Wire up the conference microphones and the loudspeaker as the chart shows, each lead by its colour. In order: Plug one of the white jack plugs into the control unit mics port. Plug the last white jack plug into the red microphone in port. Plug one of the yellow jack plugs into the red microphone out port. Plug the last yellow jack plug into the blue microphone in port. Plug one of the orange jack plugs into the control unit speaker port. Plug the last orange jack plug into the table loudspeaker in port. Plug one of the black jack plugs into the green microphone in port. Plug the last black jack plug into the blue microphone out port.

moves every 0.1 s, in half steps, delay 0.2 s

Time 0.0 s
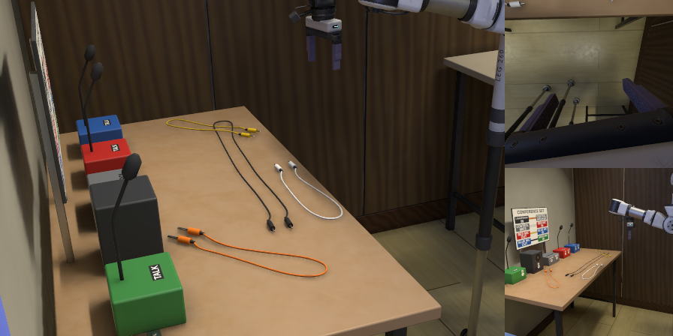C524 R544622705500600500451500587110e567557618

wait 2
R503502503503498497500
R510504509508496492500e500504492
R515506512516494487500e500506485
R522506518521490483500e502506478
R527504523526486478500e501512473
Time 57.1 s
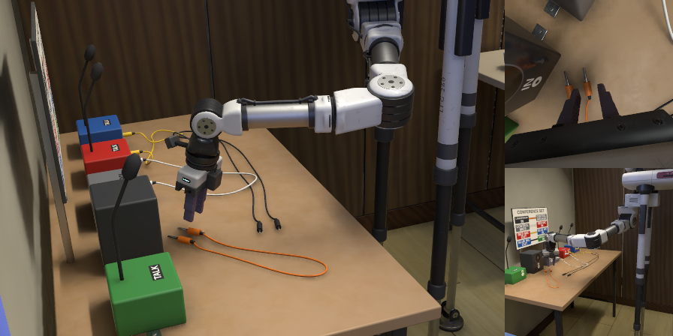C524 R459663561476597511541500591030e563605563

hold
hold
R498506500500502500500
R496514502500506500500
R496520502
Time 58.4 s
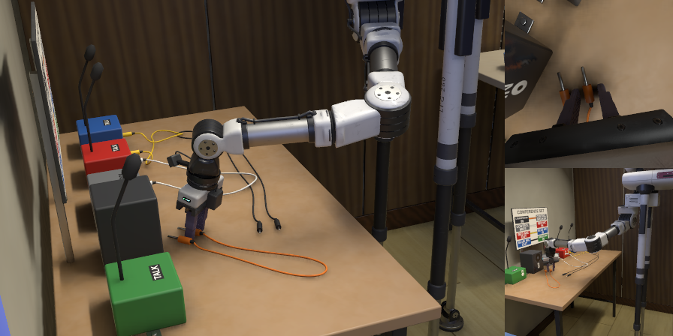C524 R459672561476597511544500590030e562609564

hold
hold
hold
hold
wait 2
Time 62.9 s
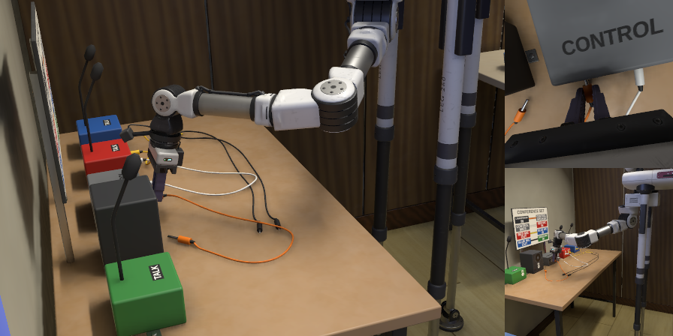C524 R435664589476597492468500595014e536607570

R480500493
R482500495e490492502
R482500495
R484500495
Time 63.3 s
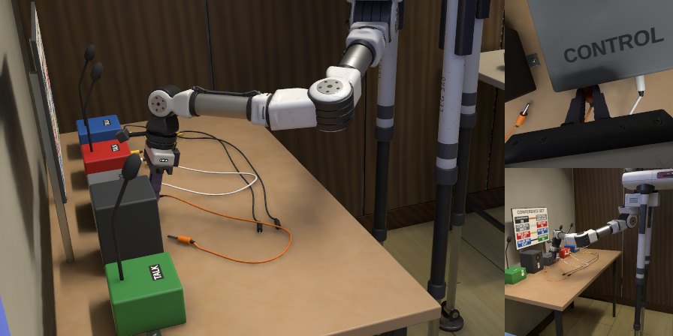C524 R433664588476597492469500595014e535607571

hold
R488500495
R492500498
R496500498
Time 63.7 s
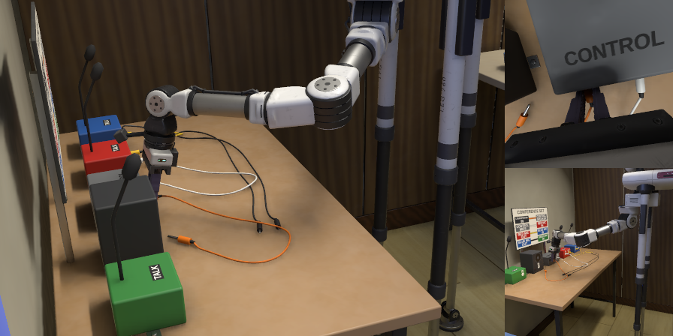C524 R433664588477597492469500595014e533606571

R498500500
R500500500
hold
hold
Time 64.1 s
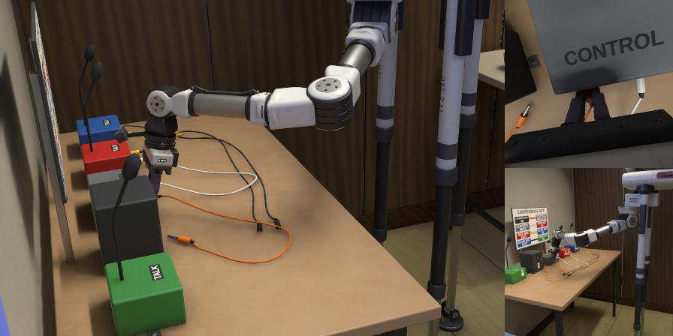C524 R433664588476597492469500595014e534606571

hold
hold
hold
R502500502
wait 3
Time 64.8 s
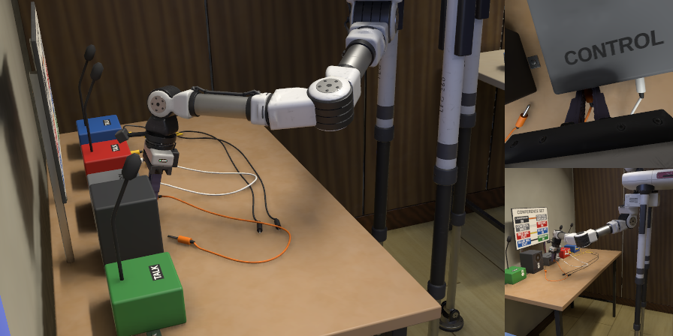C524 R433664588475596492469500595014e534606571

R500500500500500500516
hold
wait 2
R500498500
R504484502
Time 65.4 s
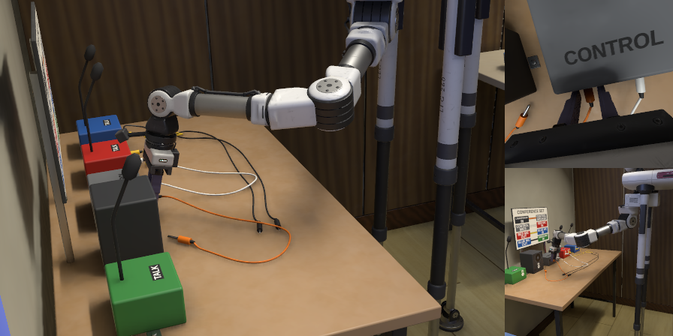C524 R433664588475596492469500595030e535606571

R510466496500502500500
R525450471500514502500
R539442442500530506500e565472469
R548458420500544510500e588480468
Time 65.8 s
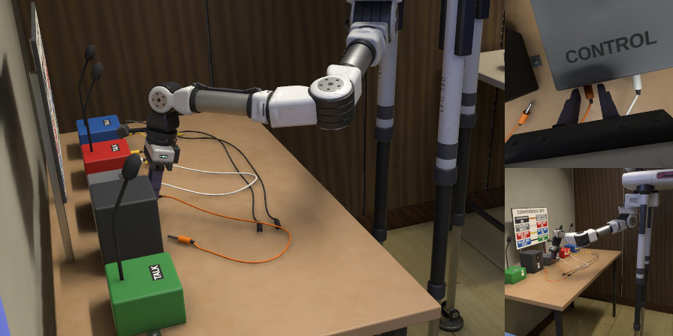C524 R434661588475596492469500595030e535605570

R550478410501556512500
R550500406503562514500
R548518408503562514500
R546544418503554512500
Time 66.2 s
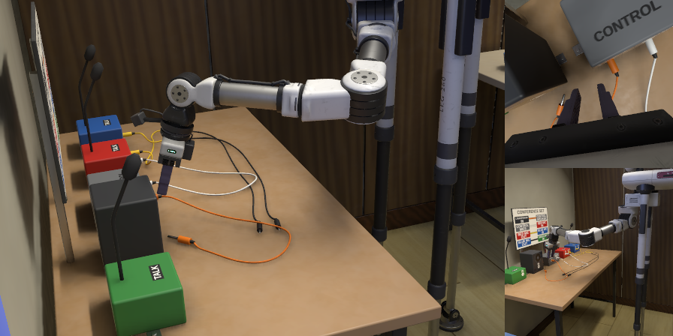C524 R443651572467594500500500600030e552602564

R539560434504542510500e530534507
R524560459502524504500e512524507
R509544482
R502524498
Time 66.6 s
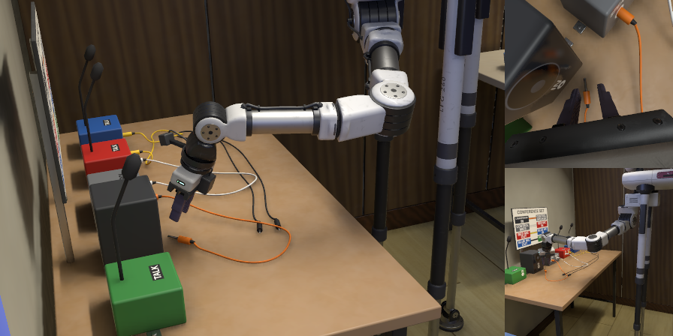C524 R453659554461591517538499592030e564609564

hold
hold
hold
R500508498500504500500
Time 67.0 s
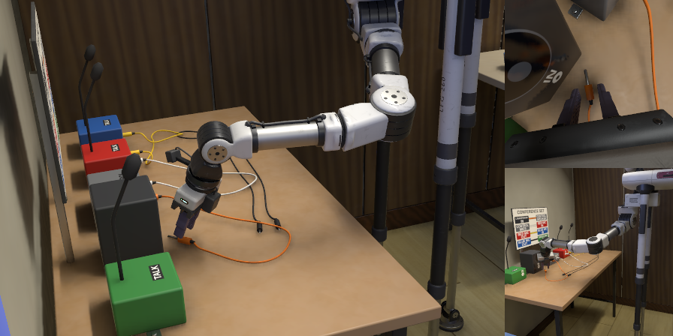C524 R455666552462591518541500591030e564612565

R500514498500506502500
R500520500
R500522500500502500500
R500520500
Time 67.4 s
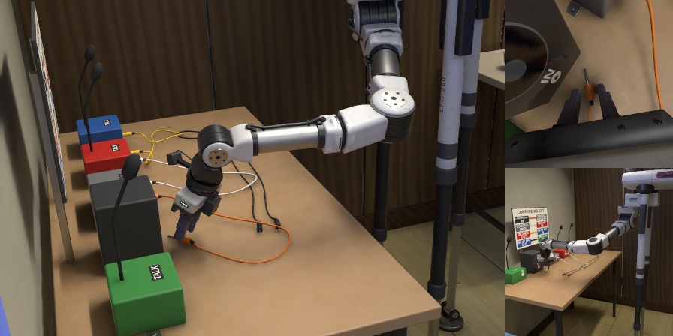C524 R455668552461590519544500590030e564612565

R500516500
R500510500
R500506500
hold
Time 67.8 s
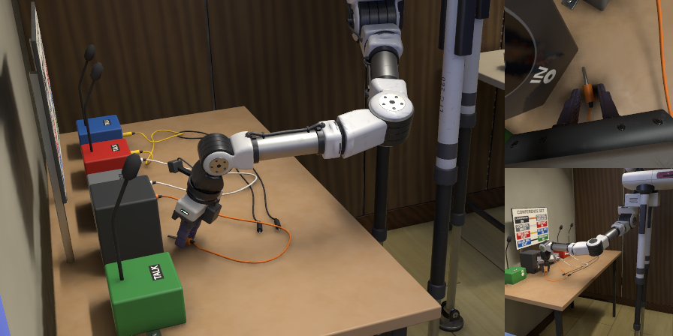C524 R455672552462590519544500590030e563615566

hold
R500504500500500500470
hold
hold
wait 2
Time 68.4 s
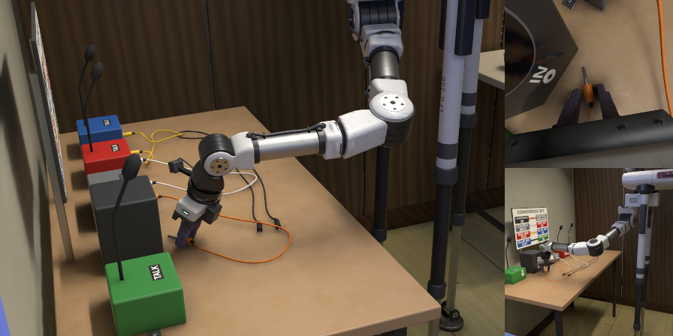C524 R455672552461590519544500590030e564615566

hold
hold
hold
R500488502
R500470502500496498500
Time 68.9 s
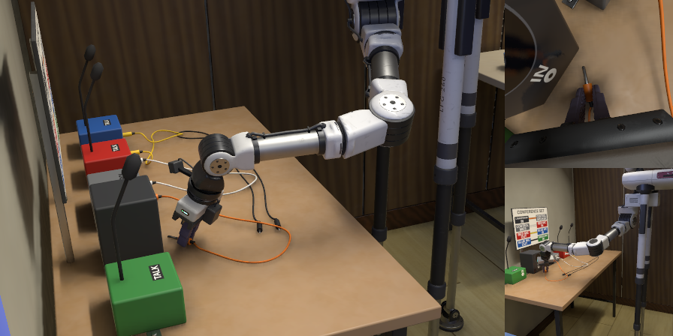C524 R455672551461590518544501590014e564615566

R502448498500470500500e521474489
R510440494500442500500e539470488
R520444491500426500500
R526462491500420500500
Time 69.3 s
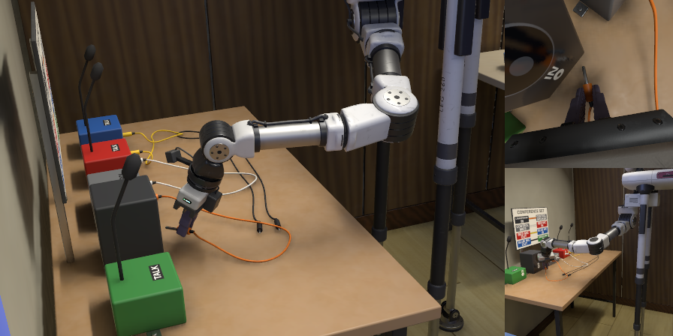C524 R455664551459591513530500595014e565612565

R523500489500430500500
R513530489500446500500
R496532490500470500500
R482518493500490500500
